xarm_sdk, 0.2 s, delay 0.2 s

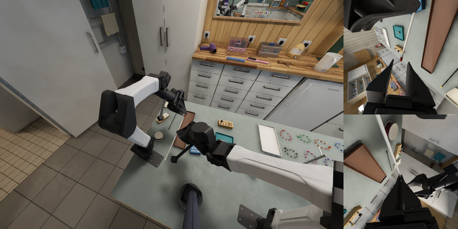R 195 175 139, 52 75 -41, -31 62 72, 3. L 294 200 177, 33 -76 -56, 19 64 -75, 35. Camera -93 40 643, 56 34 -75, 51 -86 0
right.set_servo_cartesian([195.0, 174.9, 139.2, 119.8, 33.4, 162.8])
right.set_gripper_position(31)
left.set_servo_cartesian([294.0, 199.6, 177.5, -126.8, 20.7, -171.2])
left.set_gripper_position(395)

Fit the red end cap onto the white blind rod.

right.set_servo_cartesian([204.4, 176.6, 131.4, 124.4, 32.7, 166.4])
right.set_gripper_position(0)
left.set_servo_cartesian([304.5, 231.6, 192.4, -130.7, 19.7, -171.9])
